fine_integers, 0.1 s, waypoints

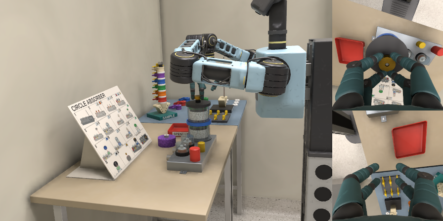R 362 -298 219, 1 1 -100, 99 -11 1, 33, tips 19 -25 131, 19 25 131, -19 25 131, -19 -25 131. L 368 -66 222, 0 0 -100, -25 97 0, 12, tips 20 12 130, 19 -16 130, -19 -4 130, -19 2 129. Base. Camera 69 1327 506, 29 -93 -23, -96 -29 -5
36157,-29812,21927,23431,20895,175,3308,1850,-2469,13095,1857,2459,13068,-1857,2485,13089,-1857,-2450,13089,36835,-6583,22218,3937,-31141,-3,1178,1983,1210,12992,1857,-1588,12993,-1857,-369,12977,-1857,249,12859,0,0,0

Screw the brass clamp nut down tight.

36113,-29822,21940,23411,21008,148,3445,1834,-2572,13047,1857,2561,13052,-1857,2445,13080,-1857,-2402,13100,36787,-6557,22472,3950,-31154,-4,0,1918,1139,12958,1907,-1497,12954,-1857,-292,12919,-1857,192,12804,-12,-11,0
